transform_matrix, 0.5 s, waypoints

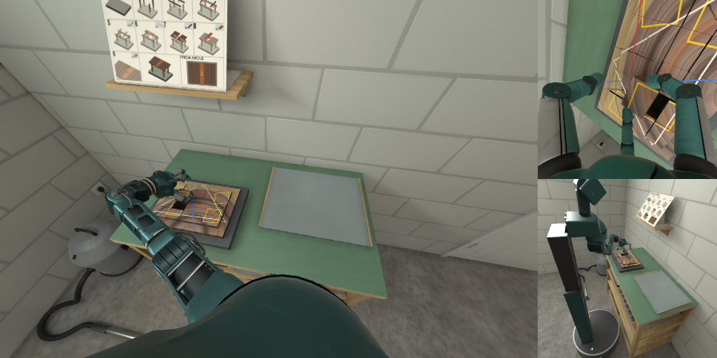R 487 458 137, 52 -12 -85, -83 15 -53, 67, tips 0 -46 152, 34 20 153, -35 20 153. Base. Camera 106 16 733, 64 13 -75, 20 -98 0
matrix: -0.188 -0.835 0.517 0.487 -0.982 0.146 -0.122 0.458 0.027 -0.531 -0.847 0.137; gripper: 0.067; thumb: 0.000 -0.046 0.152; index: 0.034 0.020 0.153; middle: -0.035 0.020 0.153
base: 0.000 0.000 0.000

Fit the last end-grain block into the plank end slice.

matrix: -0.177 -0.827 0.534 0.460 -0.984 0.146 -0.099 0.477 0.004 -0.543 -0.840 0.124; gripper: 0.053; thumb: 0.000 -0.047 0.152; index: 0.024 0.013 0.150; middle: -0.024 0.014 0.150
